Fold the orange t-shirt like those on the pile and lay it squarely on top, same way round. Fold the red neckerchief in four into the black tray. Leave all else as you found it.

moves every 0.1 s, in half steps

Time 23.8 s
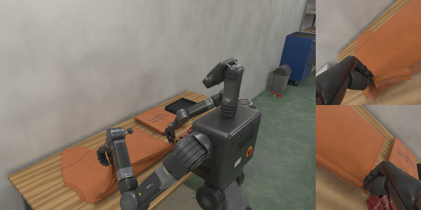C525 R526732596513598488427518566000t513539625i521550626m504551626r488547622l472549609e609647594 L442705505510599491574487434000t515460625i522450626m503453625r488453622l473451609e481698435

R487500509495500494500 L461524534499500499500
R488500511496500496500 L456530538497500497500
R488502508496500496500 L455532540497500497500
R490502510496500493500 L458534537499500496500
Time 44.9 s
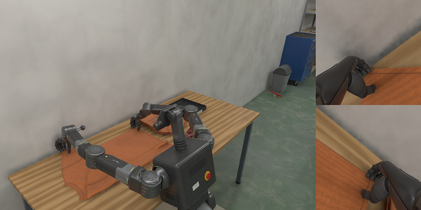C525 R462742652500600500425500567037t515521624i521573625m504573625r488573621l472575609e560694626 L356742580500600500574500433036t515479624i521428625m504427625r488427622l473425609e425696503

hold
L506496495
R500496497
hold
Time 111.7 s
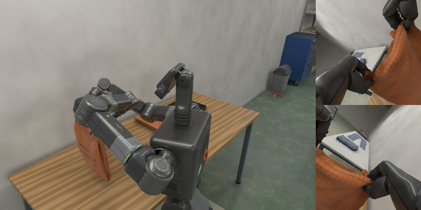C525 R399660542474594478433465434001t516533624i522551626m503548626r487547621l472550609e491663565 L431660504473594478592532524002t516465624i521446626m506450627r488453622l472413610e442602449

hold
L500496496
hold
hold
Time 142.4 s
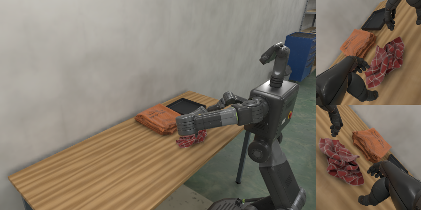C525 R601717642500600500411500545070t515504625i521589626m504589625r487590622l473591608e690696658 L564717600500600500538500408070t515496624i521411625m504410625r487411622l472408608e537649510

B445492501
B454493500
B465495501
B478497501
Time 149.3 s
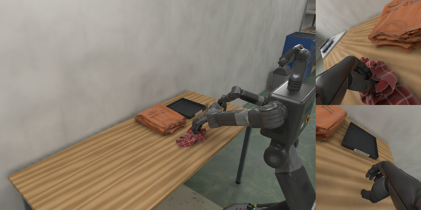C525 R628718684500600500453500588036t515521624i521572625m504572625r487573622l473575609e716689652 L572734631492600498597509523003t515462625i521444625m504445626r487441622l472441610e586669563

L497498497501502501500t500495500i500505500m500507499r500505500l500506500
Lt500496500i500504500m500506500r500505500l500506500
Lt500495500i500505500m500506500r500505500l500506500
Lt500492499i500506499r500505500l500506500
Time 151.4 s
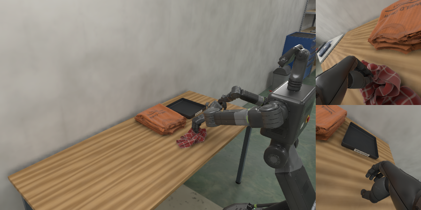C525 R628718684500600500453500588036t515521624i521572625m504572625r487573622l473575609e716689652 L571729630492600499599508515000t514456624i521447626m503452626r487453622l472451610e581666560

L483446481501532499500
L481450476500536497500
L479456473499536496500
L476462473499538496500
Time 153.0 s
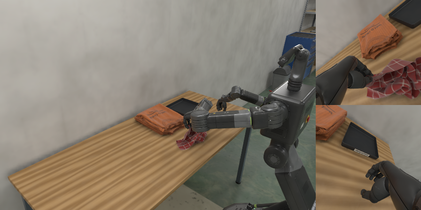C525 R628718684500600500453500588036t515521624i521572625m504572625r487573622l473575609e716689652 L558712614501600500580499440000t514455624i521447626m502452626r487453622l472451610e557652523

hold
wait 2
R491498487500502500500t500503500r500499500l500499500 L499498496500502500500
R479498476500504500500t500507499i500498500m500499500 L496498493
R462500464500506500500t500502500i500501500 L493496490500504500500
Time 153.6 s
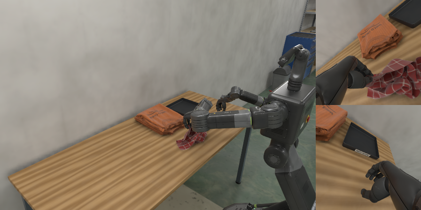C525 R626718682500600500454500589033t515524624i521572625m504572625r487573622l473574609e714690652 L558712614501600500580499440000t514455624i521447626m502452626r487453622l472451610e557652522

R451502455500508500500t500499500i500500501r500499500e445512490 L492494485500506500500
R446506449500510500500 L491494484501506501500
R443510446500510500500i500499500 L490494482501506501500
R445512448500510500500t500499500 L491494481500506500500e495488480
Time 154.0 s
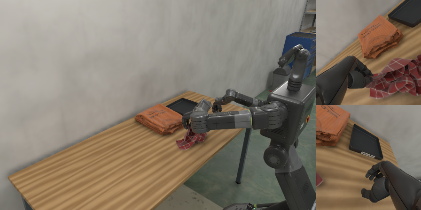C525 R616719673500600500460500592033t515523624i521572626m504571625r487572622l473574609e702693648 L555712611500600500577500437000t514455624i521447626m503452626r487453622l472451610e556651518

R446514449500510500500 L492492483500508500500
R446514452500510500500 L491492481500508500500
R446518452500512500500 L490494482500508500500
R446522452500514500500 L488492481500508500500
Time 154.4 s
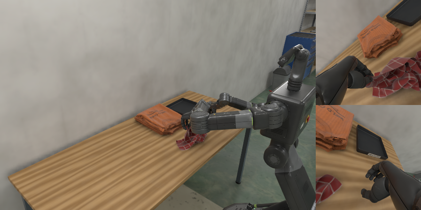C525 R604723663500600499467501594034t515523624i521571625m504571625r487572622l473574609e689696642 L553711607500600500574500433000t514455624i521447626m502452626r487453622l472451610e555649514

R447526453500514500500 L490492482500508500500
R450530456500514500500 L491492481500508500500
R455532462501514501500 L492492483500508500500
R463528468501512501500e459498472 L492494485500506500500
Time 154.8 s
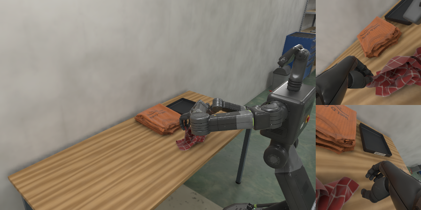C525 R594729654500600499476501597034t515523624i521571625m504571625r487572622l473574609e677697634 L551710604500600500570500429000t514455624i521447626m502452626r487453622l472451610e555648509

R474520477501510501500 L495494488500504500500
R486508488
L501496499500502500500
R503498500
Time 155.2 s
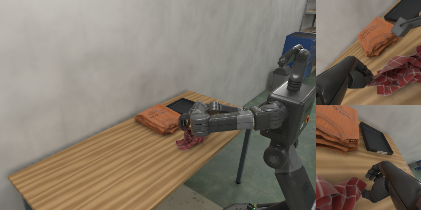C525 R590732651500600500481500598034t515523624i521571625m504571625r487572622l473574609e673697631 L550709602500600500569500427000t514455624i521447626m502452626r487453622l472451610e555647507

L503498500
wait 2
L503498500
R504498502 L504498502
hold
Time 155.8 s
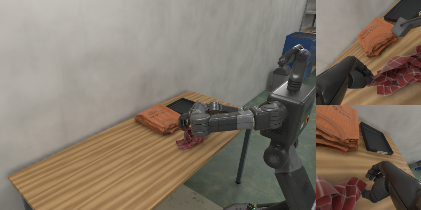C525 R590732651500600500481500598034t515523624i521571625m504571625r487572622l473574609e674697631 L550709602500600500568500427000t514455624i521447626m502452626r487453622l472451610e555647507

L504498502
hold
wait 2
R503510503
R504524504
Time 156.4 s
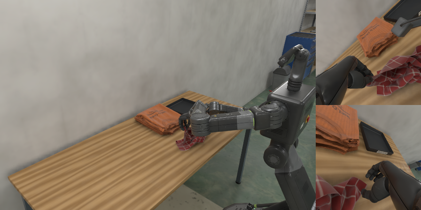C525 R590733652500600500481500598034t515523624i521571625m504571625r487572622l473574609e674697631 L550709603500600500569500427000t514455624i521447626m502452626r487453622l472451610e555648507

R504532504499500499500
R504532504
R503524503
R504518502
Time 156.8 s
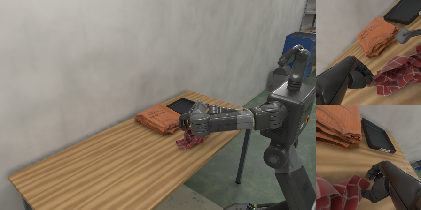C525 R590739653501600499481501598034t515523624i521571625m504571625r487572622l473574609e674698630 L550709603500600500568500427000t514455624i521447626m502452626r487453622l472451610e555648507

R503512500
R503512500
R501508499
hold
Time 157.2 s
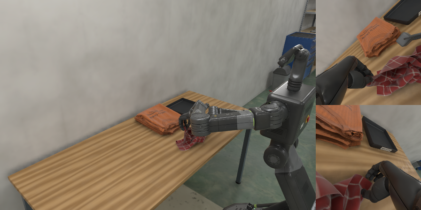C525 R590742653501600500481501598034t515523624i521571625m504571625r487572622l473574609e675698629 L550709603500600500568500427000t514455624i521447626m502452626r487453622l472451610e555648507

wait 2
R503498500
R503500500
R503502500
R503504500
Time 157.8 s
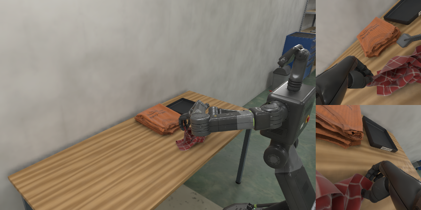C525 R590743652501600500481501598034t515523624i521571625m504571625r487572622l473574609e675699629 L550709603500600500569500427000t514455624i521447626m502452626r487453622l472451610e555648507

R503504500
R503504500
hold
hold
R503500500t500502500i500498500m500498500r500497500l500497500
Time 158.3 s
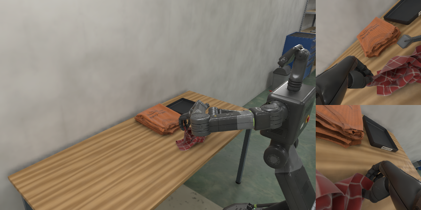C525 R591743652501600499481501598033t515523624i521571625m504571625r487572622l473574609e675699629 L550709603500600500569500427000t514455624i521447626m502452626r487453622l472451610e555648507

Rt500504500i500496500m500495500r500495500l500495500
R503500497i500496500r500495500l500495500
Rt500504500i500496500m500495500r500495500l500495500
R503500497t500504500i500496500m500495500r500495500l500495500
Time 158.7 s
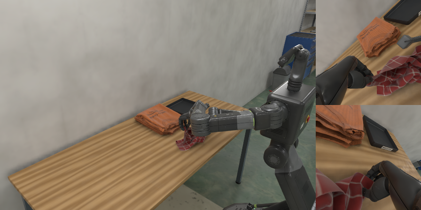C525 R591743652501600499481501598025t515526624i521566625m504566625r487565622l472568609e675699629 L550709603500600500568500427000t514455624i521447626m502452626r487453622l472451610e555648507

R503500497t500504500i500496500m500495500r500495500l500495500
R503500497t500505500i500496500m500495500r500495500l500495500
R503500497t500505500i500496500m500495500r500495500l500495500
R504502496t500505500i500496500m500495500r500495500l500495500
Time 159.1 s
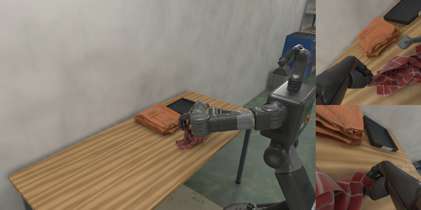C525 R591743651500600499481501598015t515530624i521561625m504559625r487559622l472561609e675699628 L550709603500600500569500427000t514455624i521447626m502452626r487453622l472451610e555648507

Rt500505500i500495500m500495500r500495500l500495500
R504502496t500505500i500495500m500495500r500495500l500495500
Rt500505500i500495500m500495500r500495500l500495500
Rt500506500i500495500m500495500r500494500l500495500
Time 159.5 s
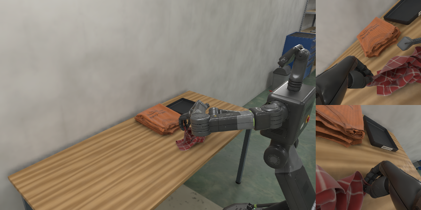C525 R591743651500600499481501598004t515535625i521556625m504553625r487553622l472555609e675699628 L550709603500600500568500427000t514455624i521447626m502452626r487453622l472451610e555648507

R504504499t500506500i500495500m500495500r500494500l500495500
Rt500507500i500494500m500495500r500495500l500495500
R504504499t500503499i500493499m500494499
Rt500504499m500497499
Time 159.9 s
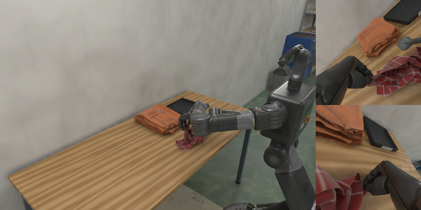C525 R591743651500600499481501598001t515535626i521552626m504550627r487547622l472550609e675699628 L550709603500600500568500427000t514455624i521447626m502452626r487453622l472451610e555648507

R504504499t502521493i499490496m500493496l501499500
Rt503535485i498484493m501491495
Rt505545476i498479489m501488493
Rt504545476m501487493
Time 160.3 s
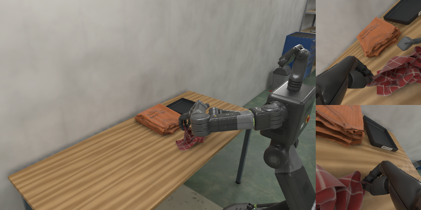C525 R591743651500600499481501598000t517538626i523550626m505550626r487547622l473549609e675699628 L550709603500600500568500427000t514455624i521447626m502452626r487453622l472451610e555648507

Rt503545476i494481490
Ri497478489
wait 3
Ri498476488
R506500500 L503496500
R507488502501496501500 L504492499500500503500
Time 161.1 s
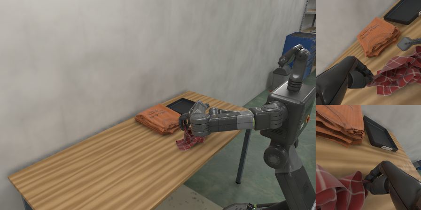C525 R591743650500600499481501598000t517539625i521552626m506550626r487547622l473549609e675699628 L550709603500600500568500427000t514455624i521447626m502452626r487453622l472451610e555648507

R510470505503492500500 L504484499
R514444506504486502500 L506476497503498503500
R517426506504480502500 L507468496504498504500
R519418507506478503500 L509464495504498504500
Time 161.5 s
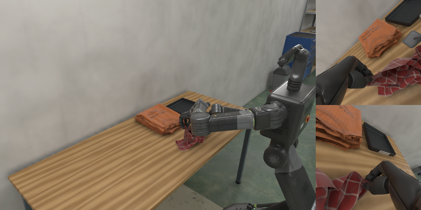C525 R593734652499600502472498596000t517539625i521552626m506550626r487547622l473549609e679699632 L551706602498600501569502428000t514455624i521447626m503452626r487453622l472451610e555646506

R521414505507476502500 L510460493504498504500
R524412505508476503500e525480542 L509458492505498506500e498482489
R525412504507476505500 L509456492507498507500e498480486
R527414503507476505500 L512456492507496507500
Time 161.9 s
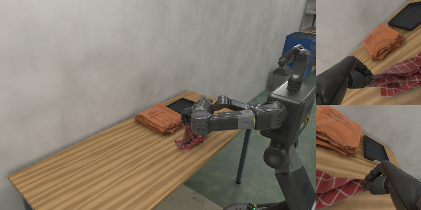C525 R597717653496600507456492590000t517539625i521552626m506550626r487547622l473549609e684696640 L552698601494600505570508429000t514455624i521447626m503452626r487453622l472451610e555643504

R528414501507476505500 L512456489505496506500
R528412501508474503500 L512454489507496507500
R528414499510474505500 L511454488507498507500
R527412497510476508500 L515452487510498508500
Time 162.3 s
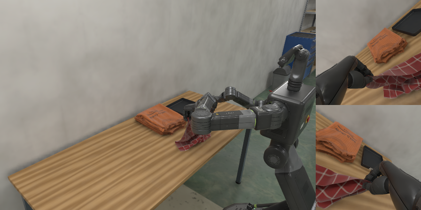C525 R602700653491599512442485580000t517539625i521552626m506550626r487547622l473549609e688691647 L554689599489599509571515431000t514455624i521447626m503452626r487453622l472451610e554641501

R527414494510478508500e517470533 L515452484510496508500
R527416494510478508500 L515454484508496509500
R524422494510480508500 L515454487508496509500
R520438495505484506500 L513462488507498507500
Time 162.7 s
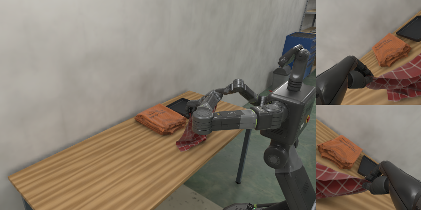C525 R606683652484597517431477569000t518539625i521553626m506550626r487547622l473549609e692686653 L556680596483597515572523434000t515455624i521447626m503452626r487453622l472451610e555638498

R514454495504488504500 L510472491505498506500
R510474496503492503500 L506484495
R504488499
hold
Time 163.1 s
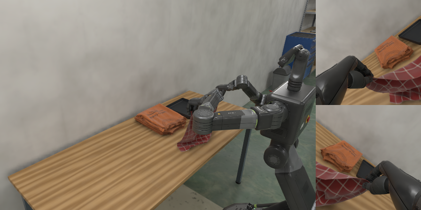C525 R608677652480596518428474564000t518540625i521553626m506550626r487547622l473549609e693684655 L557676595480596517572526436000t515455624i521447626m503452626r487453622l472451610e555638497

hold
hold
L503498497
hold
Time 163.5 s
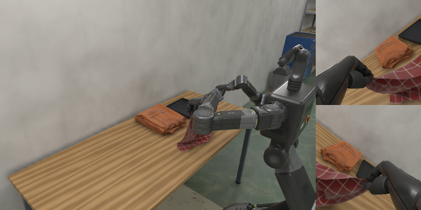C525 R608677652480597517428474564000t518540625i521553626m506550626r487547622l473549609e692684655 L557676595480596517572526436000t515455624i521447626m503452626r487453622l472451610e555638497

hold
hold
hold
hold
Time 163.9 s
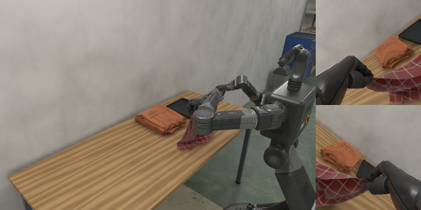C525 R608677652480597517428474564000t518540625i521553626m506550626r487547622l473549609e692684655 L557676595480596517572526436000t515455624i521447626m503452626r487453622l472451610e555638497

hold
hold
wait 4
R504496499 L503496500
R507484499 L502486496e500486497
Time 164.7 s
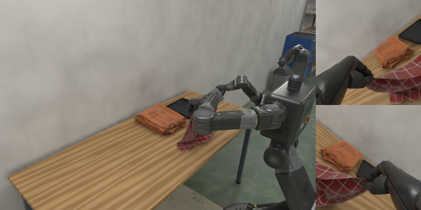C525 R608677652480597517428474564000t518540625i521553626m506550626r487547622l473549609e692684655 L557676595480596517572526436000t515455624i521447626m503452626r487453622l472451610e555638497

R513470502501500501500 L500472492501500501500
R518454502503500503500 L502454485503500503500
R523440501503500503500 L505442479503500503500
R526434498503500503500e489466515 L510434478504500504500
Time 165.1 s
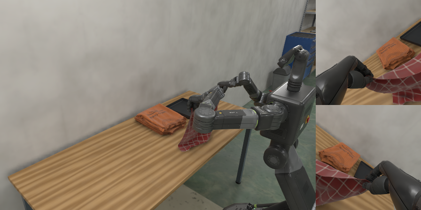C525 R611669652479596519428472564000t518540625i521553626m506550626r487547622l473549609e690681657 L557668592479596519572528436000t515455624i521447626m503452626r487453622l472451610e555634494

R527432494504500504500e489464515 L514434477504500504500
R529434490504500504500e489458518 L517434477
R531436483503500503500e493446528 L521438476503500503500
R534438478503500503500e501428537 L525440472503500503500
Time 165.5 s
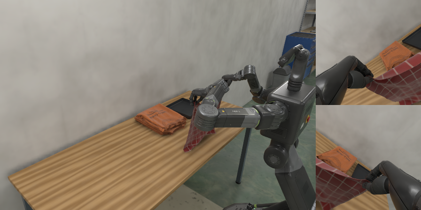C525 R616656651476595521429469563000t518540625i521553626m506550626r487547622l473549609e689672661 L560656588477595521571531437000t515455624i521447626m503452626r487453622l472451610e556628490

R535438473503500503500e516408545 L531440469503500506500
R537444469503500503500e526396544 L536442465
R540448469503500503500e529396535 L537446466503500503500
R535460473e528414525 L531460472
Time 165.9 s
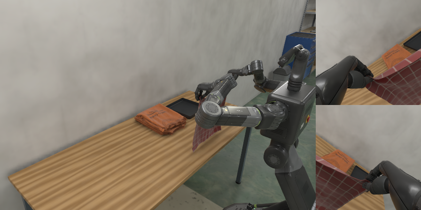C525 R623645645474594523430465563000t518540625i521553626m506550626r487547622l473549609e693653669 L566645582474594523570535437000t515455624i521447626m502452626r487453622l472451610e558623487

R525470480501500501500e519436515 L524470479501500501500
R513484488e512462508 L513484488
Re506486503
L500498500
